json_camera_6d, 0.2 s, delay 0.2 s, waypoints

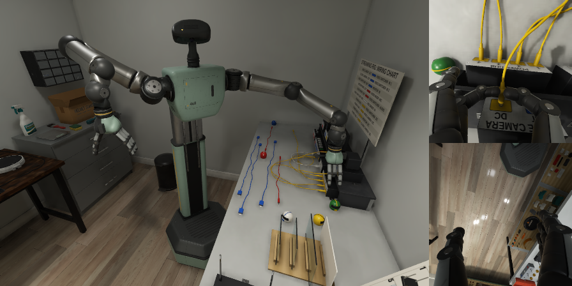R -398 30 816, 2 88 47, 100 -6 7, 126, tips 0 -75 145, 23 74 147, 0 74 147, -23 74 147. L 626 169 1093, 13 91 40, 31 -42 85, 4, tips 0 14 128, 23 -78 146, 0 -8 131, -23 -78 145. Base. Camera 764, -2 -89 -46
{"right": {"position": [-0.398, 0.030, 0.816], "rotation": [-0.094, -0.465, 0.880, 0.995, -0.062, 0.074], "gripper": 0.126, "thumb": [0.000, -0.075, 0.145], "index": [0.023, 0.074, 0.147], "middle": [0.000, 0.074, 0.147], "ring": [-0.023, 0.074, 0.147]}, "left": {"position": [0.626, 0.169, 1.093], "rotation": [-0.944, -0.015, 0.330, 0.305, -0.423, 0.853], "gripper": 0.004, "thumb": [0.000, 0.014, 0.128], "index": [0.023, -0.078, 0.146], "middle": [0.000, -0.008, 0.131], "ring": [-0.023, -0.078, 0.145]}, "base": [0.000, 0.000, 0.000]}

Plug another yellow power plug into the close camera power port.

{"right": {"position": [-0.398, 0.030, 0.816], "rotation": [-0.096, -0.461, 0.882, 0.995, -0.065, 0.075], "gripper": 0.126, "thumb": [0.000, -0.075, 0.145], "index": [0.023, 0.074, 0.147], "middle": [0.000, 0.074, 0.147], "ring": [-0.023, 0.074, 0.147]}, "left": {"position": [0.630, 0.166, 1.091], "rotation": [-0.928, 0.067, 0.366, 0.304, -0.429, 0.851], "gripper": 0.000, "thumb": [0.000, 0.007, 0.124], "index": [0.023, -0.077, 0.146], "middle": [0.000, 0.002, 0.125], "ring": [-0.023, -0.077, 0.146]}, "base": [0.000, 0.000, 0.000]}
